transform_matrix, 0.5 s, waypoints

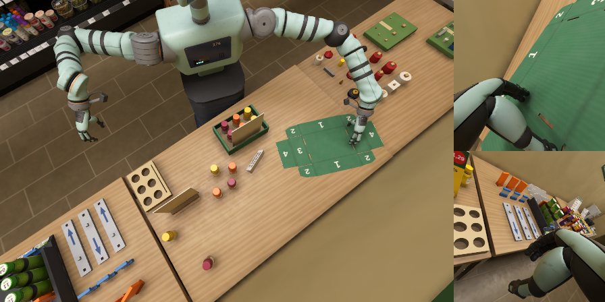R 316 -503 265, 1 1 -100, 82 -58 0, 45, tips 13 10 105, 18 68 106, 3 68 105. L 530 560 14, 3 -1 -100, -94 33 -3, 81, tips 13 7 103, 18 -89 104, 2 -89 105. Base. Camera 770 -66 956, -33 3 -95, 26 96 -6
right matrix: 0.577 0.817 0.006 0.316 0.817 -0.577 0.008 -0.503 0.010 0.000 -1.000 0.265; gripper: 0.045; thumb: 0.013 0.010 0.105; index: 0.018 0.068 0.106; middle: 0.003 0.068 0.105
left matrix: -0.327 -0.945 0.025 0.530 -0.945 0.327 -0.007 0.560 -0.002 -0.026 -1.000 0.014; gripper: 0.081; thumb: 0.013 0.007 0.103; index: 0.018 -0.089 0.104; middle: 0.002 -0.089 0.105
base: 0.000 0.000 0.000

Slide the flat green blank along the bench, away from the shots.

right matrix: 0.577 0.817 0.005 0.317 0.817 -0.577 0.007 -0.502 0.009 0.000 -1.000 0.265
left matrix: -0.492 -0.870 0.025 0.508 -0.871 0.492 -0.015 0.570 0.001 -0.029 -1.000 0.006; gripper: 0.080; thumb: 0.008 0.005 0.103; middle: 0.004 -0.086 0.106
